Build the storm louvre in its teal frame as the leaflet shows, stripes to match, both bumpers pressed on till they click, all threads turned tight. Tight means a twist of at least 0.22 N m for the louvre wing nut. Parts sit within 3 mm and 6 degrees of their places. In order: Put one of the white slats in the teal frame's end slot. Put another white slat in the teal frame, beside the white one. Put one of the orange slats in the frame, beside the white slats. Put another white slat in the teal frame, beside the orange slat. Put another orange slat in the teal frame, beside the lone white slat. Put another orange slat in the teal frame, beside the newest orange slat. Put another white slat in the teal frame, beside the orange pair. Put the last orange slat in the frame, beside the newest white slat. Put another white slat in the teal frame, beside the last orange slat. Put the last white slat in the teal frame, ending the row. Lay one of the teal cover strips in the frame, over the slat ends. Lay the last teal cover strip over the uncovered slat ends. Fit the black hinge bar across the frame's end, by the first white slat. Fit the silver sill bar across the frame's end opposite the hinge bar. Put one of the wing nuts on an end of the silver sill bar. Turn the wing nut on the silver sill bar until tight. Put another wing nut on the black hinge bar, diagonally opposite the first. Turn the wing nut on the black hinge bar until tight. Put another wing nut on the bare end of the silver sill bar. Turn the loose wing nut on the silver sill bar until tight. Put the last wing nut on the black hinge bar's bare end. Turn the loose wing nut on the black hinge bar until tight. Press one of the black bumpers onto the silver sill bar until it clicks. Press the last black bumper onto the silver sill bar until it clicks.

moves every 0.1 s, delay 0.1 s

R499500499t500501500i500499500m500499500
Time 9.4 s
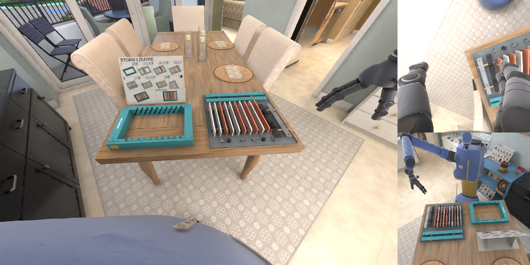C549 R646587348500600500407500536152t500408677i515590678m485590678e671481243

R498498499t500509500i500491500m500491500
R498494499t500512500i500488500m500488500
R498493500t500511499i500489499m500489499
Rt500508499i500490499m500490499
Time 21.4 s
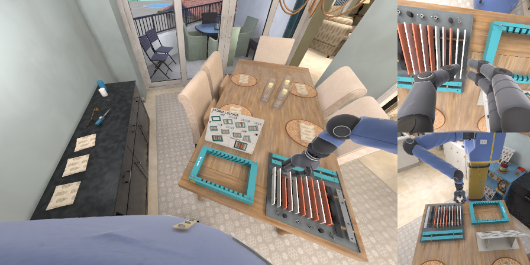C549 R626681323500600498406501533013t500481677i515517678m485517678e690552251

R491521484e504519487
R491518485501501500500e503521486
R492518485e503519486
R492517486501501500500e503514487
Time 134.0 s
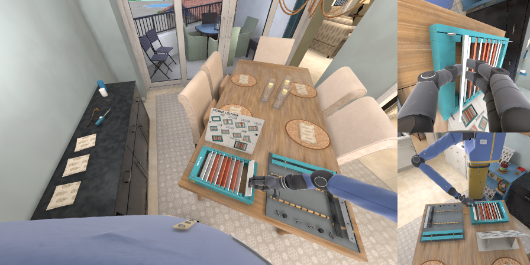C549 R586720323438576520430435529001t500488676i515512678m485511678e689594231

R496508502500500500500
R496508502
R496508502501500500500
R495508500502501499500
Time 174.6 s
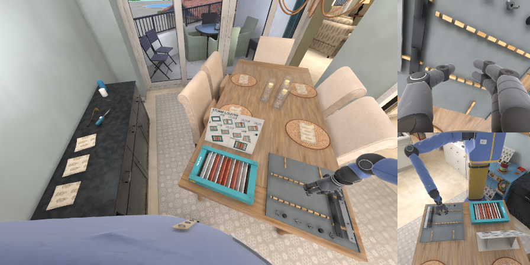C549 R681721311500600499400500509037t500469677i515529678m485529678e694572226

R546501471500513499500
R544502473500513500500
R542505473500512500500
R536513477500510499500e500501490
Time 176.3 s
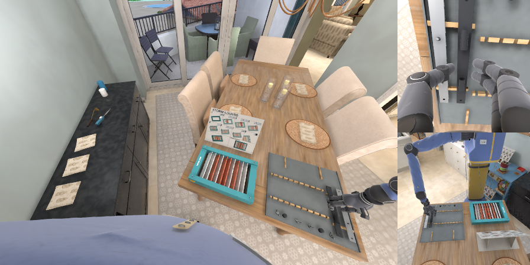C549 R710731293501600499407501537037t500469677i515529678m485529678e694573213

hold
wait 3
R499506499500500501500
R499513499
R499514500
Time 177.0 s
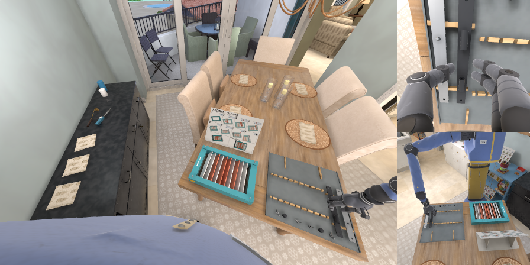C549 R710732293501600499407501537037t500469677i515529678m485529678e694574213

R498510501
R498509500
R498509499
R499506499
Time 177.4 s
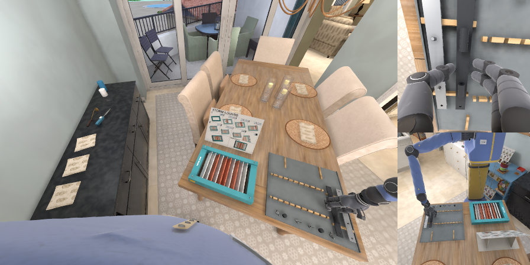C549 R710737293500600499407500537037t500469677i515529678m485529678e693577216

hold
Rt500504500i500496500m500496500
Rt500505500i500495500
Rm500495500
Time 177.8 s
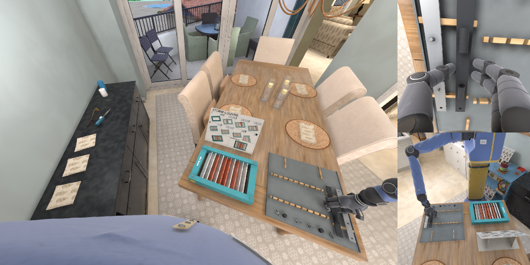C549 R710739293500600499407501537037t500470677i515529678m485528678e694577216

Rt500506500i500494500m500495500
Rt500506500i500495500m500496500
Ri500495500m500499500
R497502500t500502499i500494500m500501500
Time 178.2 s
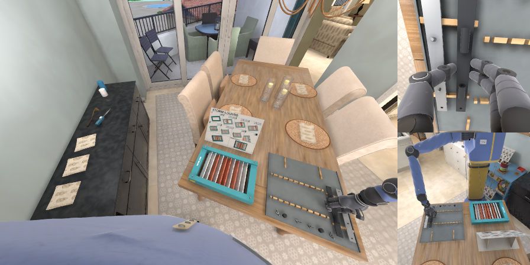C549 R711739293501600499407501537028t500473677i515524678m485523678e693577216

Rt500505498i500498499m500497499
Rt500509497i500496498m500495499
Rt500513496i500495498m500493498
Rt500512497i500494498
Rt500511497
hold
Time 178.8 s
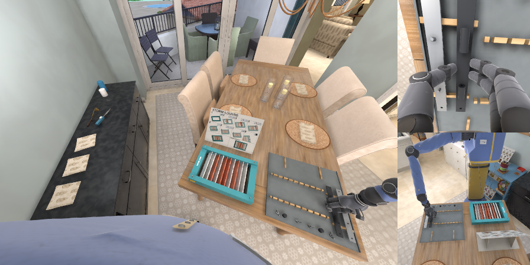C549 R710739293501600499407501537026t500474677i515522678m485522678e693577216

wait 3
R497492500
R497482500
R499469499e502484488
R498460500e502481485
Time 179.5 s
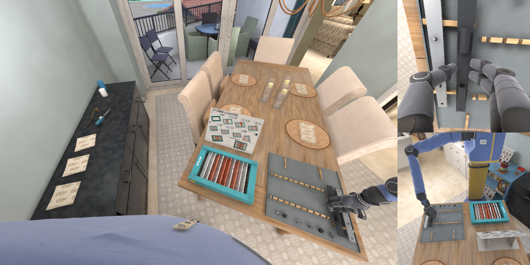C549 R710734293500600499407501537025t500474677i515522678m485522678e693576214

R490457503e502483486
R478462507e501488491
R464476512e501493503
R454491517
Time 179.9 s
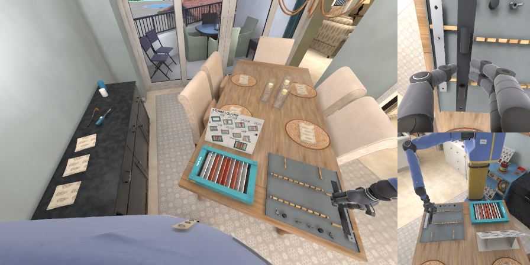C549 R704718295501600500407501537025t500474677i515522678m485522678e694569208

R449499520
R448500520
R447500519
R448500518e498506526
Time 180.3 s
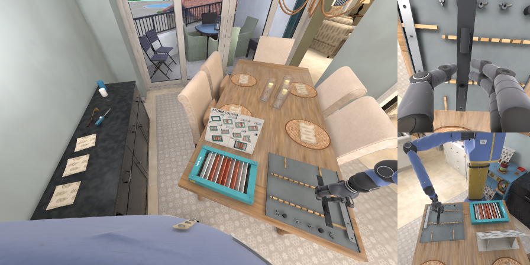C549 R683717304501600500407501537025t500474677i515522678m485522678e694569214

R449500518e498503528
R449500518499500501500
R449500518
R447500519
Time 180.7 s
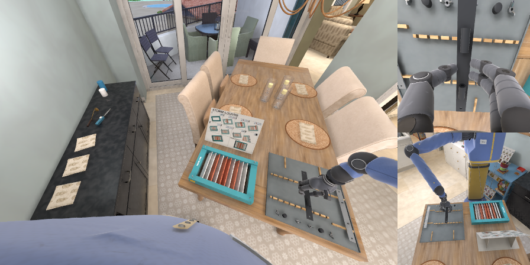C549 R661717312500600499407501537025t500474677i515522678m485522678e694572226

R449500519e493507535
R449499519e492506536
R448499519e490509537
R448500518e489509537
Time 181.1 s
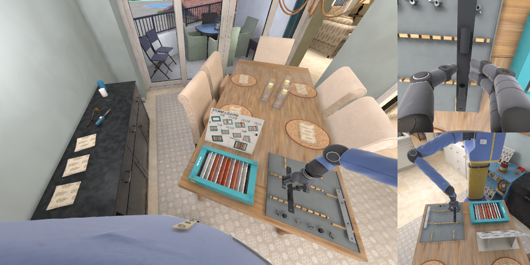C549 R640717320500600499407500537025t500475677i515522678m485522678e691576241

R449500518e487508539
R449500519
R448500518
R449500518
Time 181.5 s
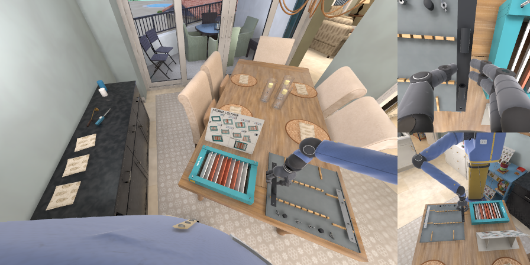C549 R618717328500600499407500537025t500475677i515522678m485522678e685580258

R449500519e478508543
R449500518
R448499519
R448500518499500500500
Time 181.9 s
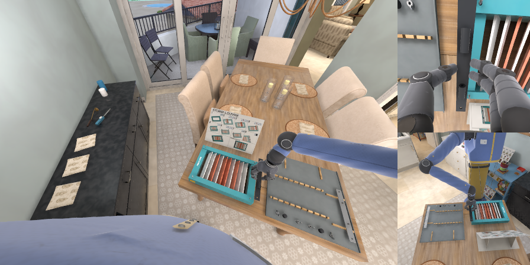C549 R597717336500600499407500537025t500475677i515522678m485522678e676585276

R449500518e470507542
R447500519e469506541
R449499519t500509498i500493498m500492498e468506538
R449500518e467507536
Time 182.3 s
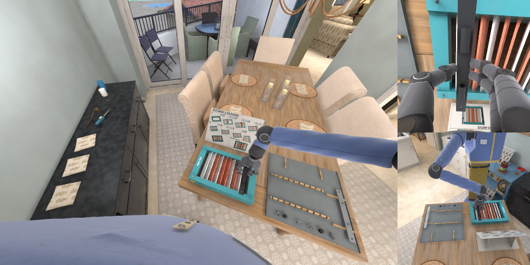C549 R575717344500600498407501537025t500475677i515522678m485522678e663589295

R448499519e465507535
R449500518e463504535
R449500519e459490540
R448500519e456488540
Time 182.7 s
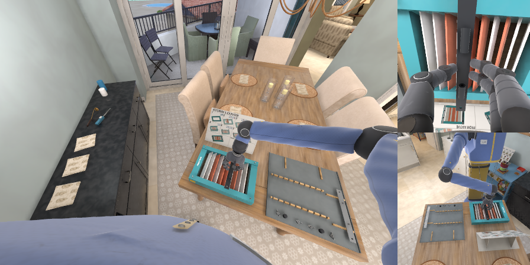C549 R554717352500600498407501537025t500474677i515522678m485522678e647592310

R449499519e458497532
R448500518e458504527
R448499518500500501500e457504525
R449500518e456505523
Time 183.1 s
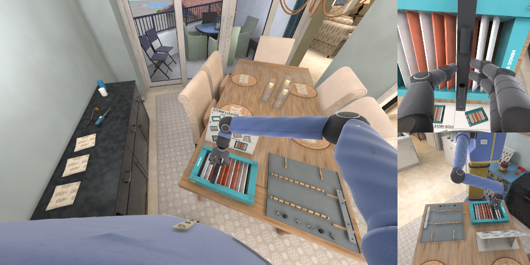C549 R533717361500600498407501537025t500474677i515522678m485522678e628591326

R448500518e452494526
R451501517500500500500e450485527
R455501516e455490521
R461503514e464500513
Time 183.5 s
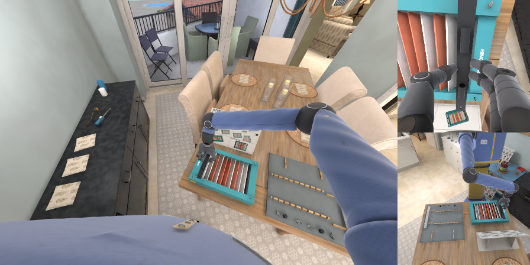C549 R512717369500600497407501537025t500474677i515522678m485522678e607589337

R475509508e476507506
R487514504e486508502
R496510501
hold
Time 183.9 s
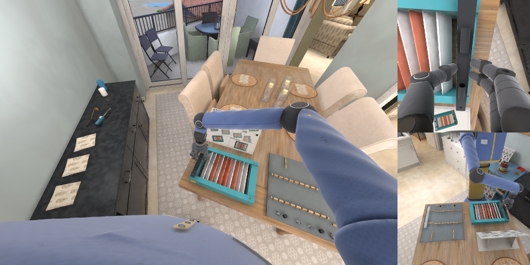C549 R503721372500600497407501537025t500474677i515522678m485522678e596591340

hold
hold
hold
hold
R499501499
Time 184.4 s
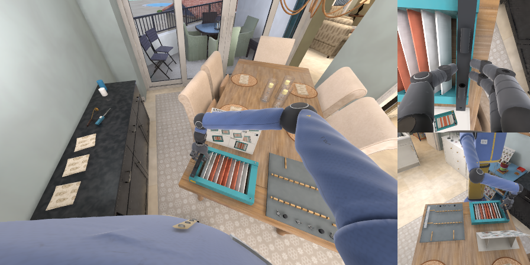C549 R503721372499600497407500537025t500474677i515522678m485522678e595592340

hold
R499501499
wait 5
R499501500501500499500
R499502501
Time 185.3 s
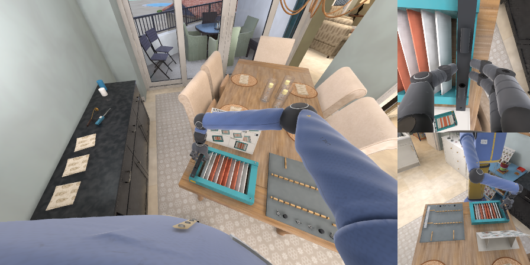C549 R503722372499600497407500537025t500474677i515522678m485522678e595592340

R499503502
R500504501499500500500
R499503499
R498502497
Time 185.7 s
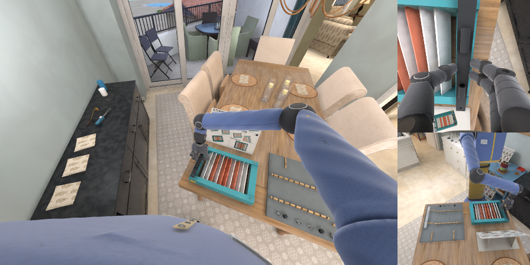C549 R503723373500600497407501537025t500474677i515522678m485522678e595592340

R498502498
hold
hold
R499501500
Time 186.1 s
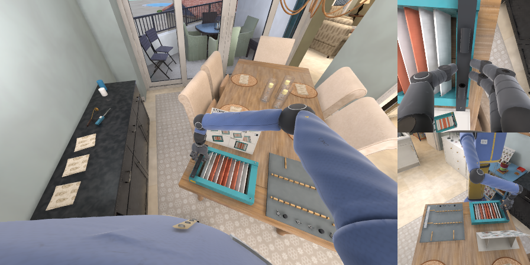C549 R503723372500600497407501537025t500474677i515522678m485522678e594593340

hold
hold
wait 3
R499501499
R499503499501500499500
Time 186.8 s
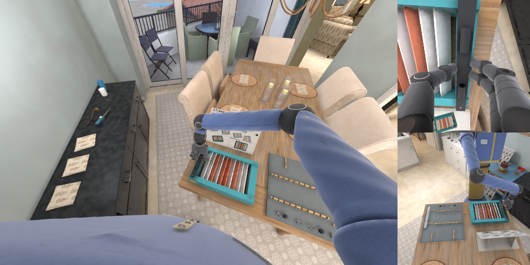C549 R503724372500600497407501537025t500474677i515522678m485522678e594593340

R500504499502500499500
R500503499502499499500
R500502500
R498501501501501500500
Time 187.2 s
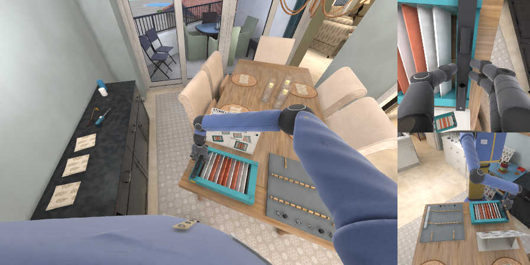C549 R503725372501600499407501536025t500474677i515522678m485522678e594594340

hold
R498501499
R498502498
hold
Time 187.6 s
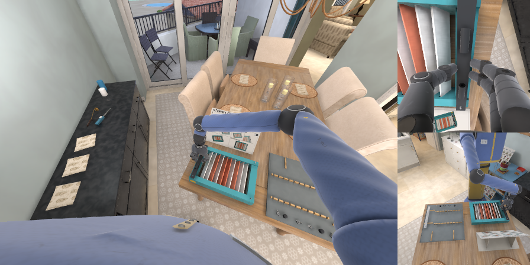C549 R503725372501600500407501537025t500474677i515522678m485522678e594594340

R499501499
R500501500501500499500
hold
hold
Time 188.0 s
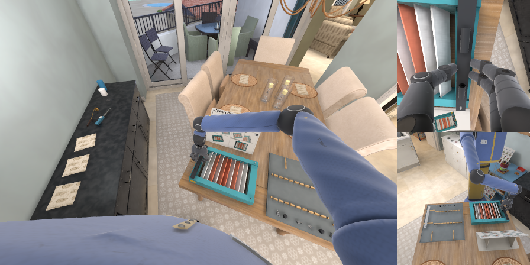C549 R503726372501600501407501537025t500474677i515522678m485522678e594594340

Rt500509497i500494498m500492497
hold
hold
hold
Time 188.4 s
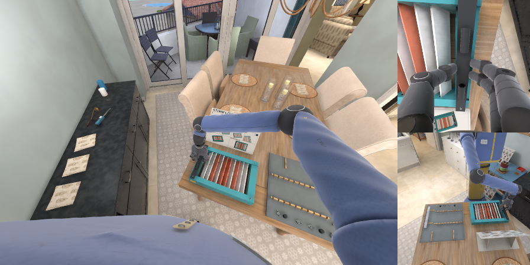C549 R503726372501600501407501537025t500474677i515522678m485522678e594594340

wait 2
R499503500
R499505500
R499505499
R499504499t500507498i500495499m500494498
Rt500502499i500498499m500498499
